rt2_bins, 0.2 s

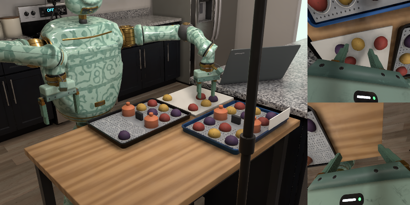R 418 -306 142, 0 0 -100, 5 -100 0, 110. L 532 347 66, 1 -1 -100, -40 -92 0, 59. Base. Camera 1386 -700 596, -70 60 -39, 66 75 -3

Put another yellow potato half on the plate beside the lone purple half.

0 128 128 128 128 128 128 0 129 129 127 128 129 129 119 128 128 128
